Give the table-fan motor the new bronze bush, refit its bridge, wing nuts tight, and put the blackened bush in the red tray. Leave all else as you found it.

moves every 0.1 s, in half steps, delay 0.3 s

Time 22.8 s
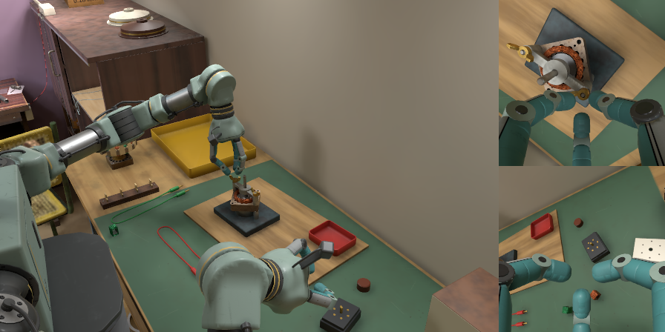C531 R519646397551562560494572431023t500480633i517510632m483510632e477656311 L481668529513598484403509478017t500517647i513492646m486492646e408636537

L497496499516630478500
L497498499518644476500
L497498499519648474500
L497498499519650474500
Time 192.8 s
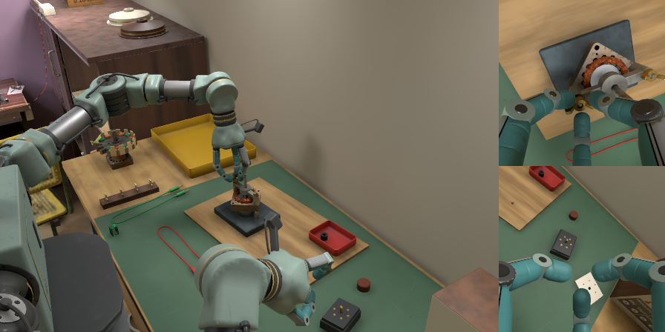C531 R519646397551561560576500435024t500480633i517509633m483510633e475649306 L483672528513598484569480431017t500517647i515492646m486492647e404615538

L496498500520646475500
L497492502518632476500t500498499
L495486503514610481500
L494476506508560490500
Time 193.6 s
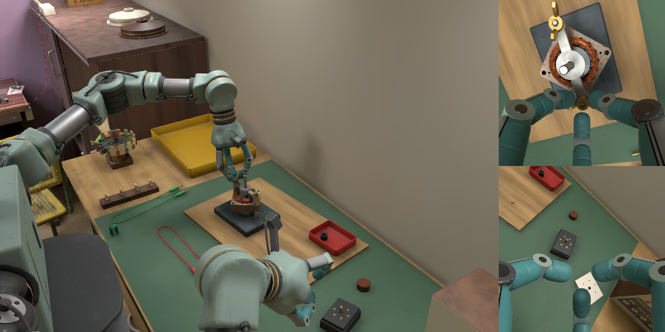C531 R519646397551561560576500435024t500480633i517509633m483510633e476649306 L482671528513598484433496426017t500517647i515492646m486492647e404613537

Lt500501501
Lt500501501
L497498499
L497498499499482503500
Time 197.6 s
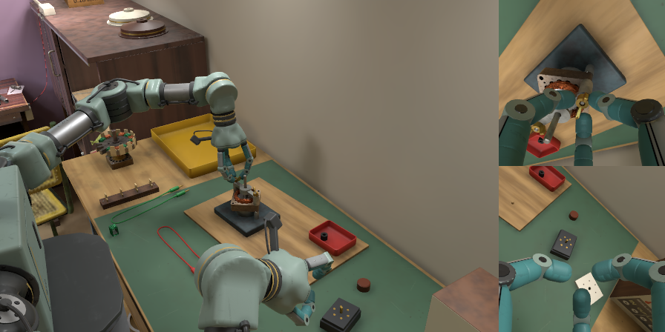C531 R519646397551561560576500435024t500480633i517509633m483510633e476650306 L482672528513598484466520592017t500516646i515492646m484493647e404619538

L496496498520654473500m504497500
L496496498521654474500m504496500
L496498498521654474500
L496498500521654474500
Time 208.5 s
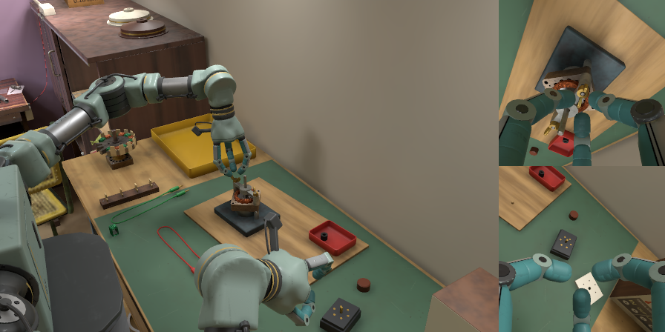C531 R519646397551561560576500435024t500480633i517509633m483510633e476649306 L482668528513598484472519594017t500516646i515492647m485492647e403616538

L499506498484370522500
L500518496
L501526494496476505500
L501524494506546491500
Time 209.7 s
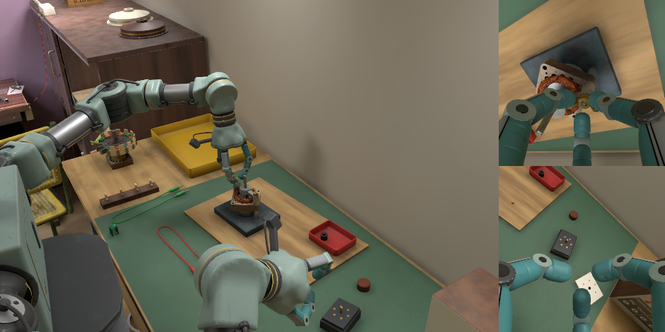C531 R518646397551561560576500435024t500480633i517509633m483510633e476650306 L482672528512598484440520578017t500517646i515492647m485492647e404620538

L500496500520652475500
L501496497520650475500
L501496497519652474500
L498496497519652474500
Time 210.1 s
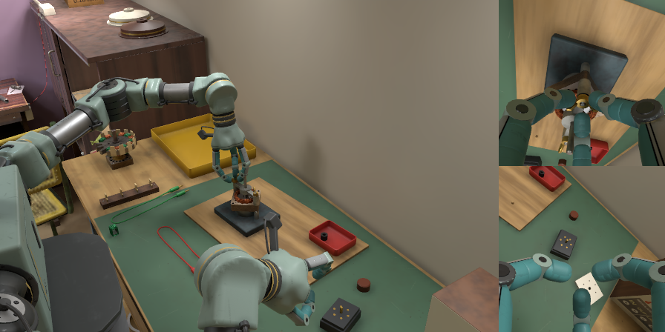C531 R518646397551561560576500435024t500480633i517509633m483510633e476650306 L482673528513598484521513597017t500517646i515492647m485492647e404618538

L498494497519652474500
L498494497519650474500
L498496497520650475500t500499500
L498496497520650475500
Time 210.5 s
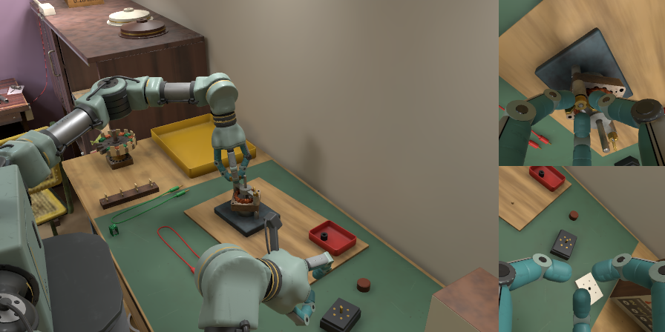C531 R519646397551561560576500435024t500480633i517509633m483510633e476649306 L482673528512598484587497549017t500517647i514491647m485492647e404617538

L498496497519650474500
L496496498519650474500
L497498499519650474500t500498500
L496498500520650475500
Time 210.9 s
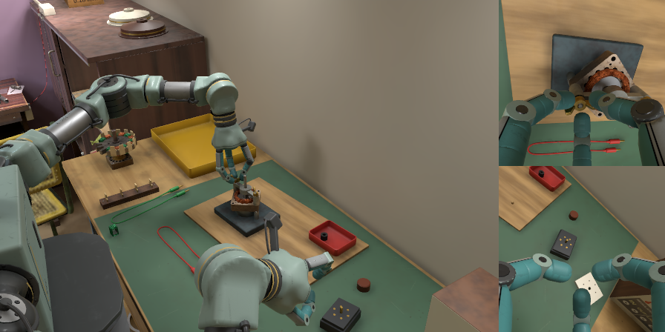C531 R519646397551561560576500435024t500480633i517509633m483510633e476649306 L483673528512598484588482457018t500517647i514491647m485492647e404615538

L496498500520650475500
L496498500520650475500t500498499
L496498500520646475500
L497494502516632478500
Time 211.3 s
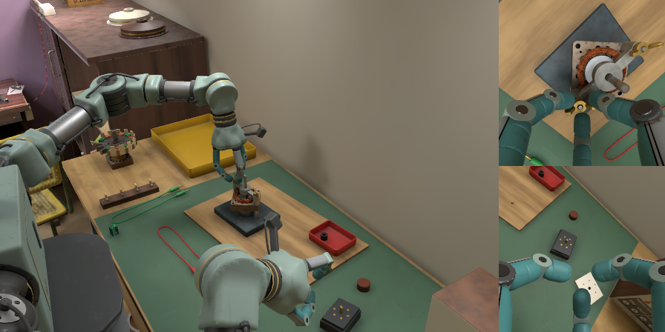C531 R519646397551561560576500435024t500480633i517509633m483510633e475649306 L483673527513598484534480408017t500517647i514491647m485492647e404615538

L496486505514608481500t500499499
L494476506508562490500
L494468506502516496500t500498498
L493472504498494501500
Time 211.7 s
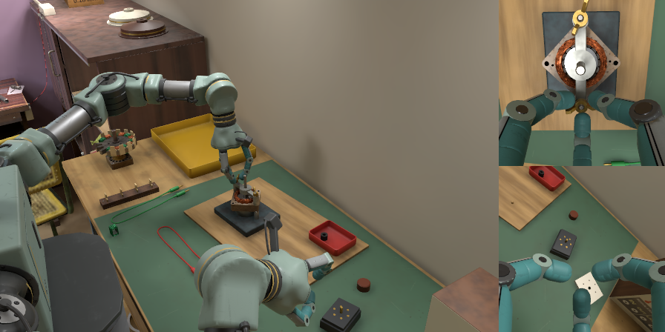C531 R519646397551561560576500435024t500480633i517509633m483510633e476649306 L482672527513598484453492412017t500516647i514491647m485492647e404614538

hold
Lt500501501
L499496498500498500500
hold
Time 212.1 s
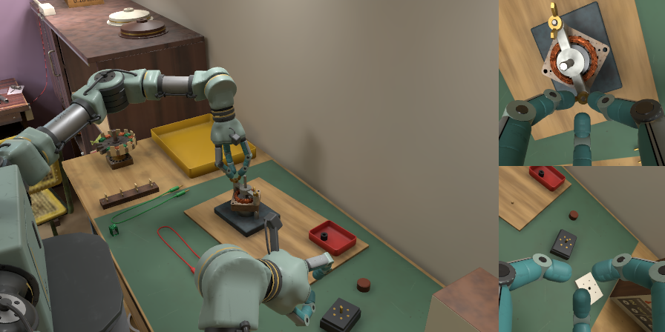C531 R519646397551561560576500435024t500480633i517509633m483510633e476649306 L482669528513598484434496425016t500515646i514491647m485492647e403612537

hold
L497498499
L497498499498482504500
L497498499494450509500
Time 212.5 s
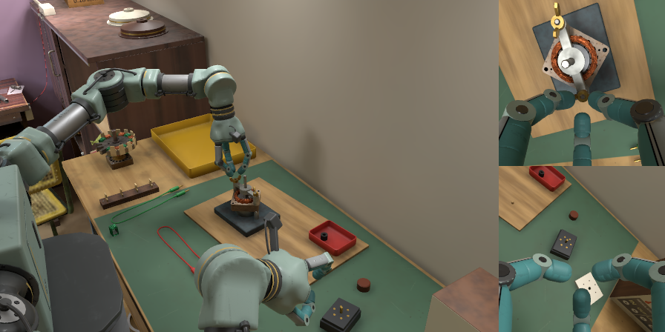C531 R519646397551561560576500435024t500480633i517509633m483510633e476649306 L482668528513598484436496424017t500516647i514491647m485492647e403611537

L497498499490414514500
L497498499486384519500
L497498499484366522500
L497498499482356524500
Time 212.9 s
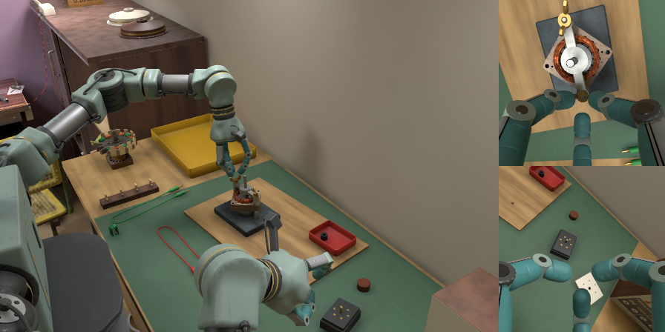C531 R519646397551561560576500435024t500480633i517509633m483510633e476649306 L482668528513598484448493415017t500516647i514491647m485492647e403611537

L497498499480352525500
L497498499480350525500e505502497
L497498499480350525500
L497496499482352524500
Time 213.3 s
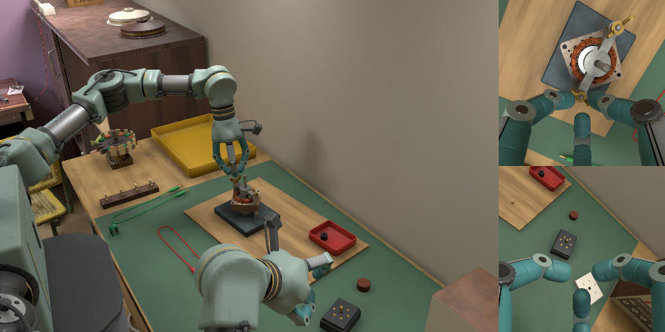C531 R519646397551561560576500435024t500480633i517509633m483510633e476649306 L482668528513598484520482404017t500516647i514491647m485492647e404612537

L497496499482352524500
L497498499482352524500
L497498499480350525500
L497498499480350525500
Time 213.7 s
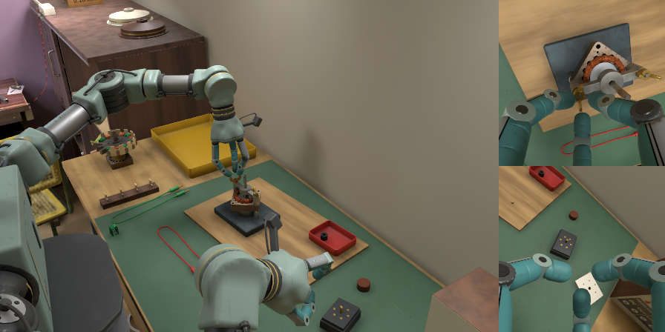C531 R519646397551561560576500435024t500480633i517509633m483510633e476650306 L482668528513598484586481453017t500516647i514491647m485492647e404612537

L497498499480350525500
L497498499480352525500
L497498499482352524500
L498498501482352524500
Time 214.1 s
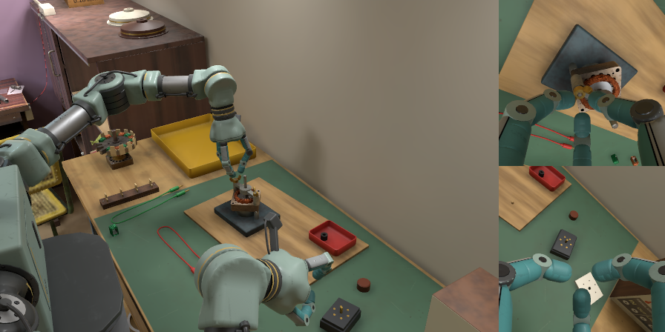C531 R519646397551561560576500435024t500480633i517509633m483510633e476650306 L482668528513598484589496545017t500516647i514491647m485492647e403614538

L497498499480352525500
L497498499480352525500
L497502499482364524500
L501514497486388519500
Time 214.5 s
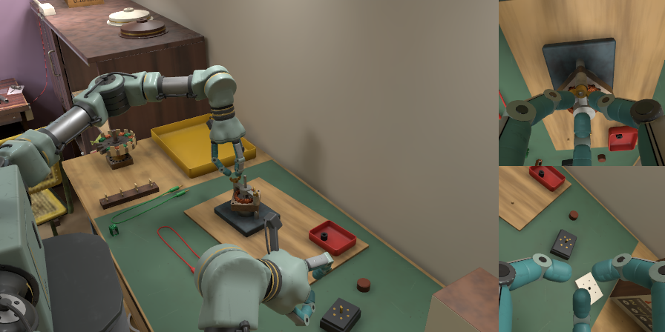C531 R519646397551561560576500435024t500480633i517509633m483510633e476650306 L482668528513598484537510593017t500516647i514491647m485492647e403615538

L501522494492438510500
L501524494502502499500
L500518496508562490500
L499510498514608481500
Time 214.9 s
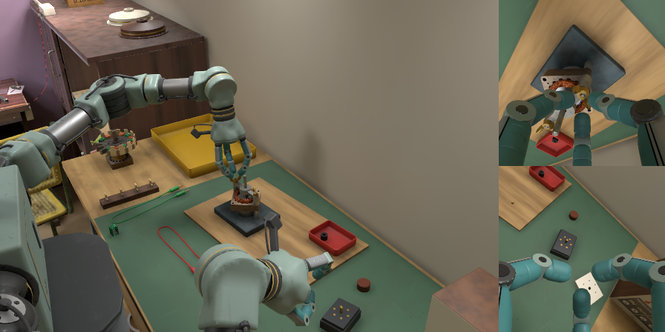C531 R519646397551561560576500435024t500480633i517509633m483510633e476650306 L482669528513598484465520591017t500516647i514491647m485492647e404617538

L497504499516632478500
L498500501518644476500i501502500
L497498502520646475500i502504499
L498498501520648475500
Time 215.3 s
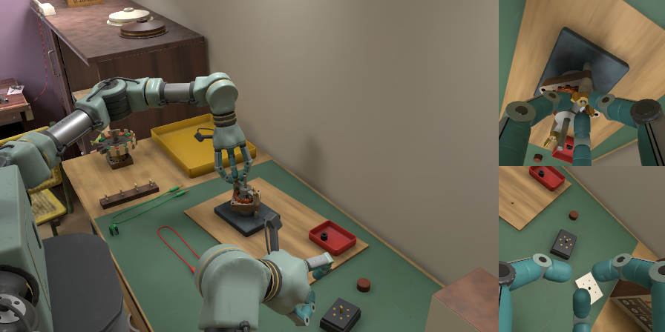C531 R519646397551561560576500435024t500480633i517509633m483510633e476650306 L483673527513598484497517599017t500516647i513489647m485492647e404618538

L497500499520650475500i502505499
L498498501520650475500i502505500
L498500501519650474500i502506500
L498498501519648474500
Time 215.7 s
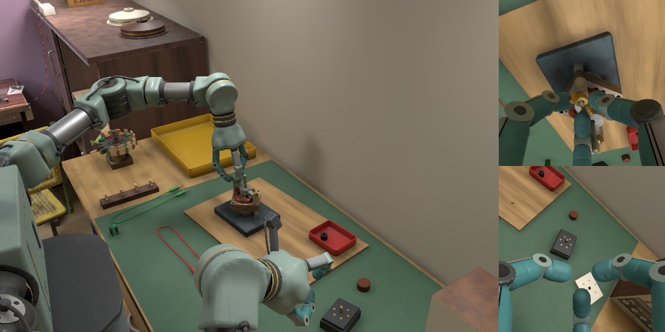C531 R518646397551561560576500435024t500480633i517509633m483510633e476650306 L482673528513598484572502570017t500516647i513489646m486492647e404617538

L500498500519648474500
L500498500520650475500i502505500
L500498500520650475500
L502498499520650475500
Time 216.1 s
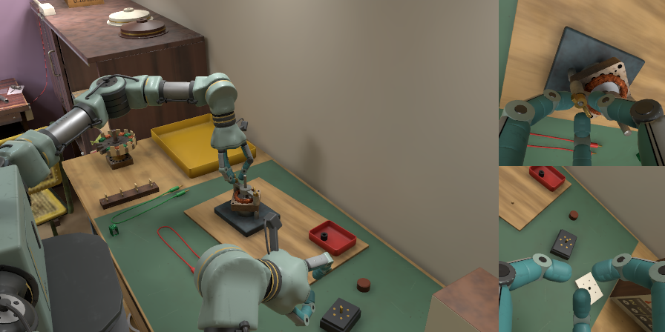C531 R518646397551561560576500435024t500480633i517509633m483510633e476650306 L482673528513598484599486493017t500516647i514491646m486492647e404616538

L501494497518640476500
L499488498515624479500i503504500
L497478499509586485500
L496468500503536493500i502504500
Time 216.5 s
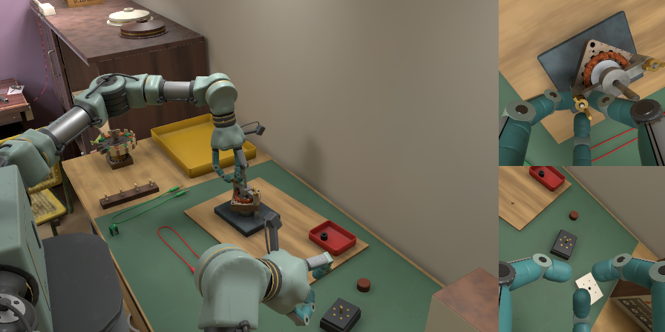C531 R519646397551561560576500435024t500480633i517509633m483510633e476650306 L482673528512598484550480416017t500516647i514492646m486492647e404615538

L496468500500502500500
L494476499498490501500
Li498498500
L497494502500496500500i498497500
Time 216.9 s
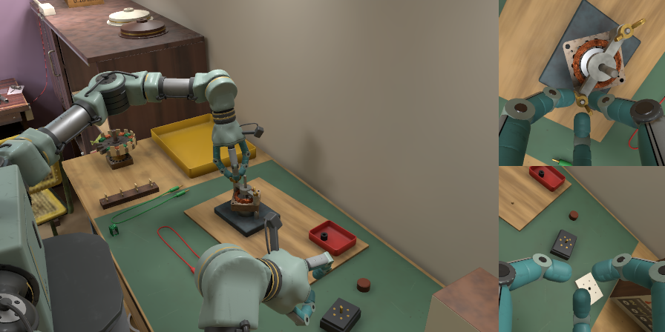C531 R519646397551561560576500435024t500480633i517509633m483510633e476650306 L482670528513598484517481403018t500516647i517494647m486492647e404613538

Li498497500
L497498499i499498500
hold
hold
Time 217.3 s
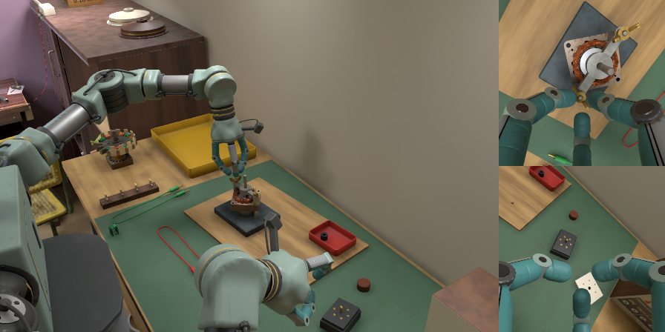C531 R519646397551561560576500435024t500480633i517509633m483510633e476650306 L482668528513598484521481404017t500516647i515493647m486492647e403612537

L497498499496466505500
L498498501490430511500
L498498501486392519500
L497498499482370521500
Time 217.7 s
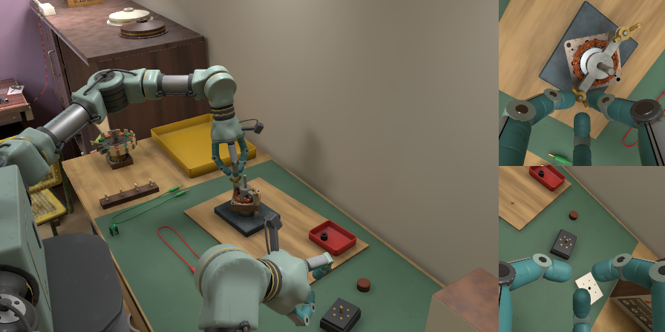C531 R519646397551561560576500435024t500480633i517509633m483510633e476650306 L482668528513598484522481404017t500516647i514492647m486492647e403612537

L497498499482356524500
L496498500480352525500
L494498502480350525500
L491500504480352525500e498504501
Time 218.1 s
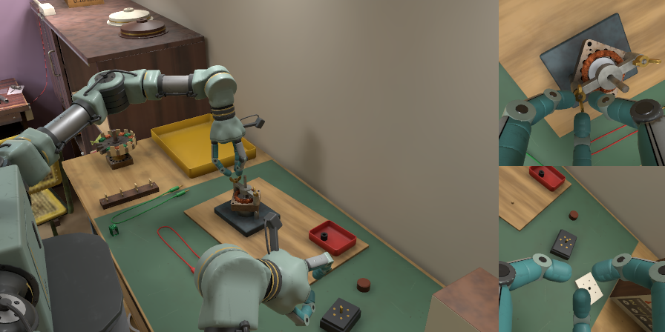C531 R519646397551561560576500435024t500480633i517509633m483510633e476650306 L482668528513598484579480443017t500516647i514492647m486492647e403613538

L488506503482362524500
L488514503484382520500
L493524500490430511500
L499530498499482503500
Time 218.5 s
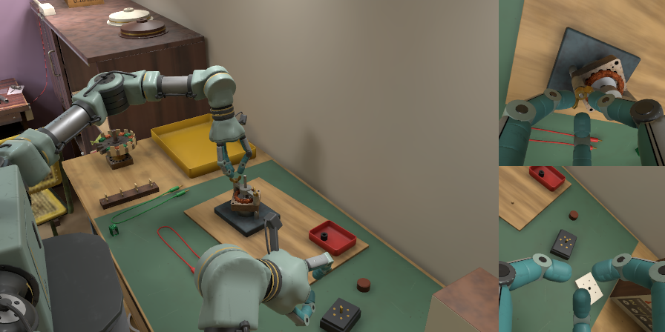C531 R519646397551561560576500435024t500480633i517509633m483510633e476650306 L481669529513598484597491522017t500516647i514492647m486492647e403614538

L502524499507544493500
L503514501512588485500
L504504502514612481500
L506500501514618481500t500501500
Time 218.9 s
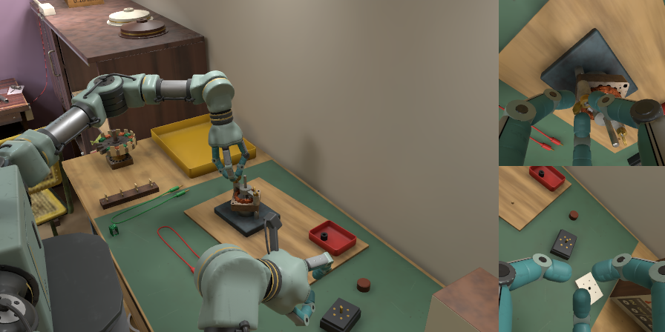C531 R518646397551561560576500435024t500480633i517509633m483510633e476650306 L481673529513598484588496547017t500516647i514492647m485492647e402616539

L506498501514614481500
L506498498514608481500m502500499
L504498500512600482500
L503498498512594482500m503500499
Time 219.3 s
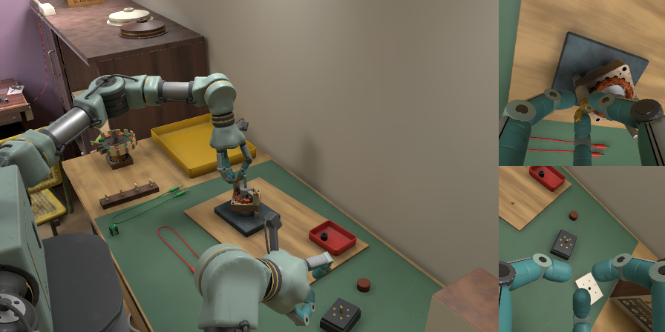C531 R518646397551561560576500435024t500480633i517509633m483510633e476650306 L482674530513598484598486489017t500516646i514492647m484492647e403616539

L503496498512588485500t500501501
L502496496512584485500
L502496496510578486500m504500499
L501498494509572487500
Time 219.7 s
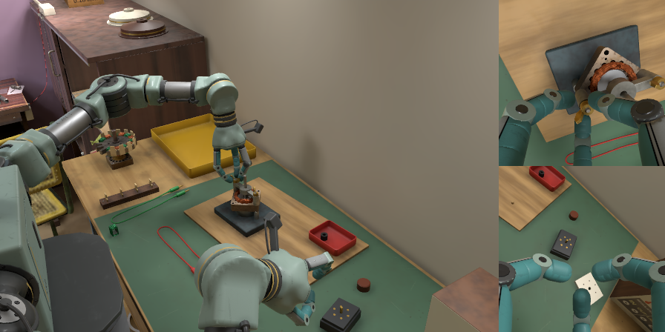C531 R519646397551561560576500435024t500480633i517509633m483510633e476650306 L483674530513598484571479433018t500516646i514492647m484492647e404615538

L501498494510566489500m506499498
L500498496508562490500
L500498496508558490500t500502500m508499498
L498498497506552491500
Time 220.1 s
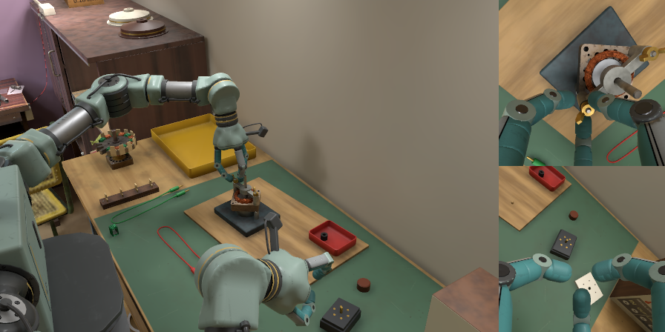C531 R519646397551561560576500435024t500480633i517509633m483510633e476650306 L484674530513598484541480411018t500516647i514492647m483492647e405615537

L498498497506536494500m510499498
L496498498502520496500m511499497
Lm512499496
Lt500503501m513499496
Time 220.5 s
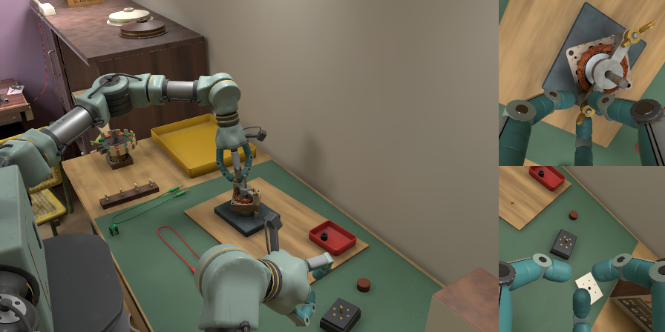C531 R519646397551561560576500435024t500480633i517509633m483510633e476650306 L484673529513598484508483402019t500516646i514492647m481492648e406615537

Lm514499496
Lm515499496
L493498500497484502500t500503502m515499495
L492498503493454507500m516499495
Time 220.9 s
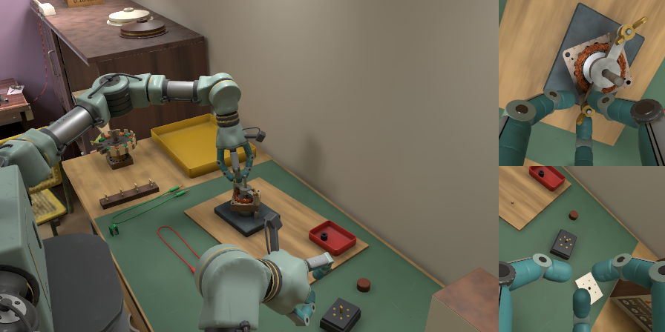C531 R519646397551561560576500435024t500480633i517509633m483510633e476650306 L485673529513598484505483402019t500516646i514492647m481492648e406614537

L491490504492436510500t500503502m516499495
L490474507492434510500t500503501m516499495
L492454505495450508500m513500495
L493434504498470504500
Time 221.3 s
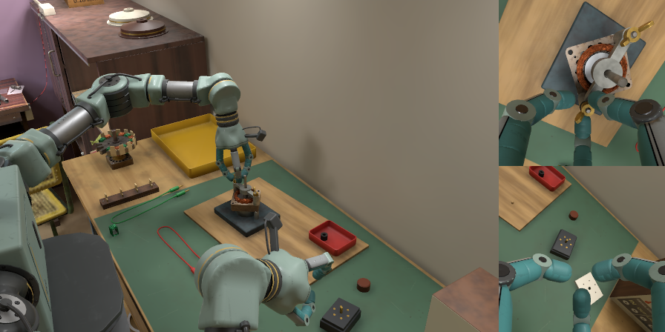C531 R519646397551561560576500435024t500480633i517509633m483510633e476650306 L484673529513598484524481405017t500517647i514492647m486491647e405615537

L495438503t500499499m509501495
L496460500t500498499m496502501
Lt500498499m490501504
Lm489501504
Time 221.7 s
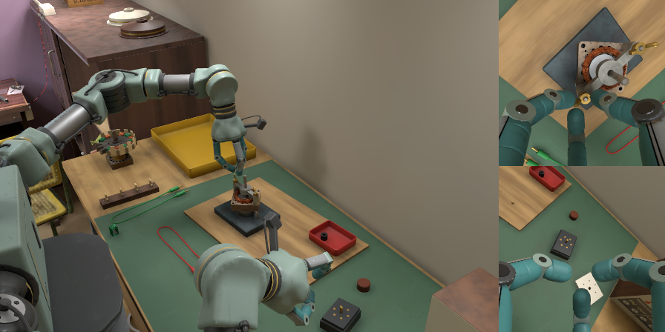C531 R518646397551561560576500435024t500480633i517509633m483510633e476650306 L483665530513598484545480413014t500519648i514492647m497490643e404611536

Lm492500503
Lm496500501
Rt500496500i503502500m497502500 L493494497502500496500t500503500i503498500m495498501
Rt500487501i510507500m490506500 L480474487513506487500t500512500i511494500m488494500
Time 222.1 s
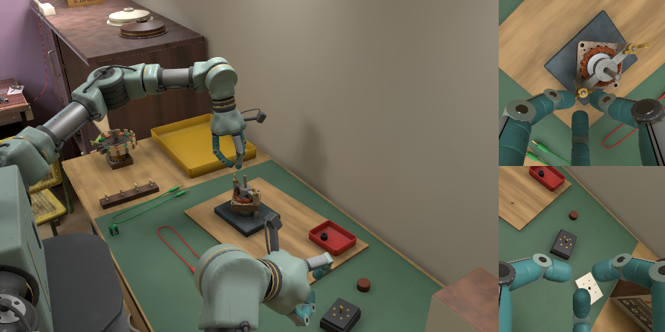C531 R519646397551561560576500435024t500480633i517509633m483510633e476650306 L483663530513598484545480413016t500517647i514492647m489492646e404609536

Rt500485505i517511509m483510509 L462454474526514474500t500520500i518490500m482490500
Rt500482512i517510513m483510513 L446436461540522462500t500522500i520488500m480488500
Ri512507511m488507511 L434430452550526456500m485491500
L429428448557528451500
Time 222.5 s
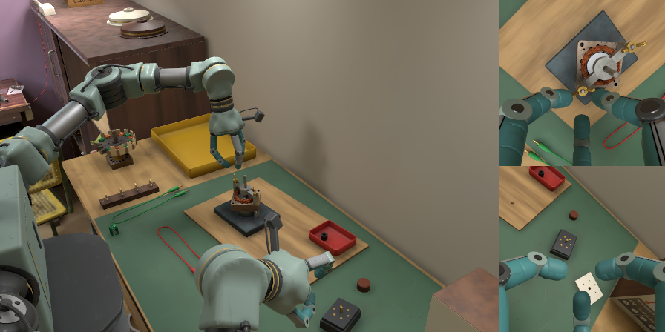C531 R519646397551561560576500435043t500470634i525515635m475514635e476650306 L481661529518598490542483411036t500527647i522487647m478487647e399608538

L428428447561528454500
L429432446560528457500t500501500
L434436450559524462500
Rt500499500 L445448459550518470500
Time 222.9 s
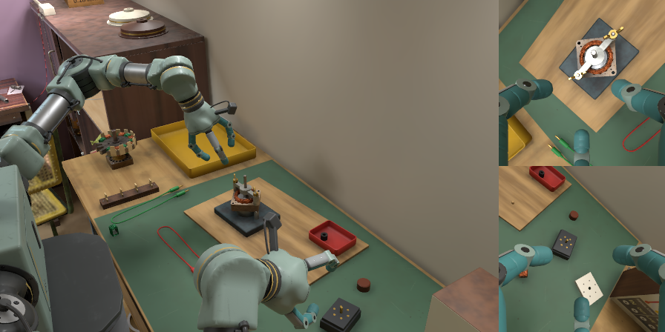C531 R518646397551561560576500435069t500459645i537522645m463521645e476650306 L472650523540591511528500404068t500542647i536479647m464479647e386604542

L460462471536512479500
L476478485521506489500
Rt500499500
hold
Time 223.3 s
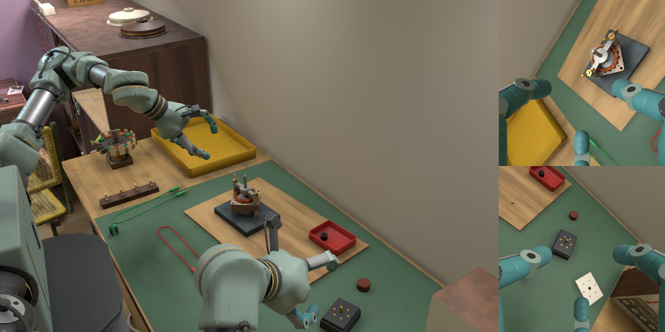C531 R518646397551561560576500435069t500458645i537522646m463521646e476650306 L462640515561572533518528406070t500543647i537478647m463478647e374597543

hold
hold
hold
hold
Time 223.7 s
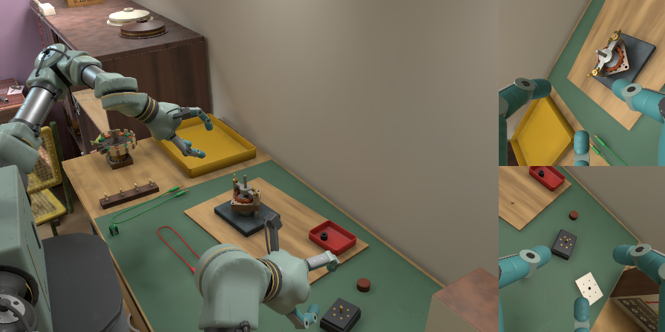C531 R519646397551561560576500435070t500457645i537522646m463521646e476650306 L461638515563569535517532407070t500543647i537478647m463478647e373596542

hold
hold
hold
hold
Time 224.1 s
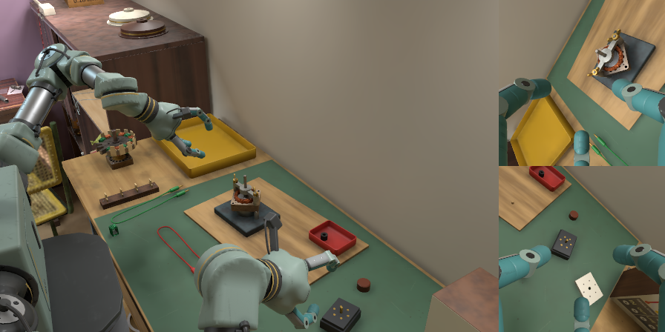C531 R519646397551561560576500435070t500457645i537522646m463521646e476650306 L461638515563569535517532407070t500543647i537478647m463478647e373596542

hold
hold
hold
hold
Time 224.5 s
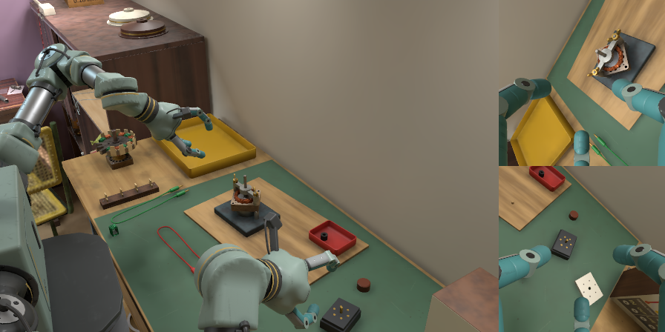C531 R519646397551561560576500435070t500457645i537522646m463521646e476650306 L461638515563569535517532407070t500543647i537478647m463478647e373596542

done
